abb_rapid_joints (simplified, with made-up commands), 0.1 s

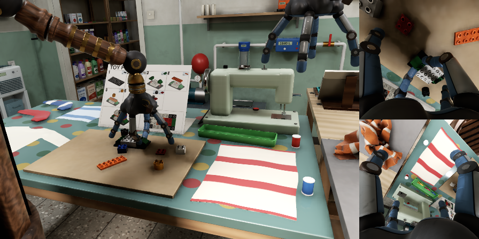R joints -40 47 84 97 -47 -99 -141, 647 -363 1102, 0 0 -100, 0 100 0, 195, tips 0 -110 179, 109 0 179, 0 109 179, -109 0 179. L joints 43 39 -106 68 45 -63 57, 576 170 800, -3 -1 -100, -97 -22 3, 25, tips 0 23 177, 116 0 177, 0 -21 176, -128 0 172. Torso joints 676. Camera -168 -441 1225, 81 48 -35, 49 -87 -5
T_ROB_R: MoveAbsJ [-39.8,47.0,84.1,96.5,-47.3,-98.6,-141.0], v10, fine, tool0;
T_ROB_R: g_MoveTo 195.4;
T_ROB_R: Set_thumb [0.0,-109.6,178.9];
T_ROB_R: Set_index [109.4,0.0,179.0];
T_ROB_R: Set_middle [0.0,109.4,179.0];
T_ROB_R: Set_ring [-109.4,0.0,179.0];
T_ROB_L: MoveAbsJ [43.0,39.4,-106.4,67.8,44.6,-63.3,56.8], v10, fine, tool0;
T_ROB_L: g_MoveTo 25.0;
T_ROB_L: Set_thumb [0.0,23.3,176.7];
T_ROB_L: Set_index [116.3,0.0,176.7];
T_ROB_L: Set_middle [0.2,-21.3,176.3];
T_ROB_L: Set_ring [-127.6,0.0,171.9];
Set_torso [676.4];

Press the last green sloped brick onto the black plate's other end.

T_ROB_R: MoveAbsJ [-39.7,47.0,84.1,96.4,-47.4,-98.6,-141.0], v10, fine, tool0;
T_ROB_L: MoveAbsJ [42.3,38.9,-106.1,66.4,44.4,-62.4,56.5], v60, fine, tool0;
T_ROB_L: g_MoveTo 9.8;
T_ROB_L: Set_thumb [0.0,5.6,166.6];
T_ROB_L: Set_index [116.1,0.0,176.8];
T_ROB_L: Set_middle [0.1,4.2,160.2];
T_ROB_L: Set_ring [-128.0,0.0,171.7];
